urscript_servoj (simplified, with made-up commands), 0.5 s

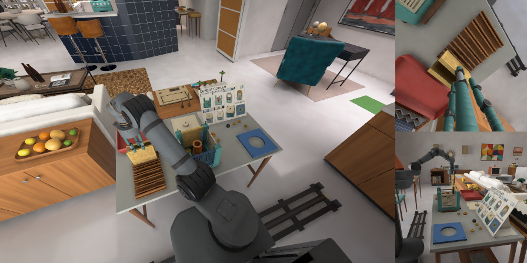R joints -27 1 50 73 -18 67 98, 608 277 182, 0 1 -100, -100 1 0, 41. Torso joints 821. Base. Camera 13 139 874, 62 -25 -74, -37 -93 0
servoj([-0.4763, 0.0167, 0.8761, 1.2705, -0.3109, 1.1687, 1.7141])
rq_move(173)
set_torso([0.821])
set_base([0.000, 0.000, 0.0000])

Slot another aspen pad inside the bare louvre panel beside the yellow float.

servoj([-0.4795, 0.0230, 0.9214, 1.2916, -0.2839, 1.0856, 1.7370])
